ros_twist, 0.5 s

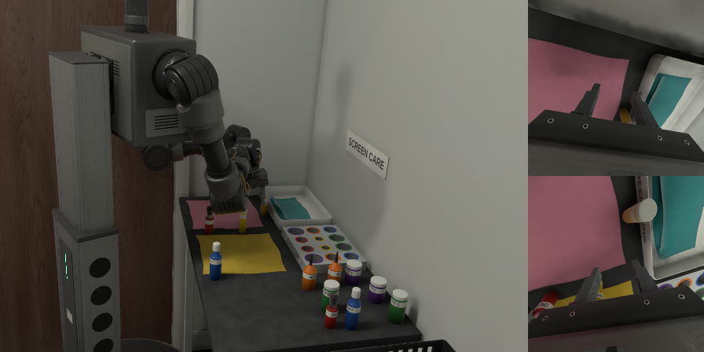R 475 -34 79, 16 -8 -98, 89 -41 18, 55. L 545 121 78, 17 -7 -98, 89 -41 18, 55. Base. Camera -574 -1323 797, 60 72 -34, 78 -62 7

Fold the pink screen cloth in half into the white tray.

right_twist: {linear: {x: -0.089, y: 0.040, z: -0.054}, angular: {x: 0.09, y: 0.19, z: 0.00}}
right_gripper: {position: 0.055}
left_twist: {linear: {x: -0.090, y: 0.041, z: -0.054}, angular: {x: 0.08, y: 0.19, z: 0.00}}
left_gripper: {position: 0.055}
cmd_vel: {linear: {x: 0.000, y: 0.000}, angular: {z: 0.000}}
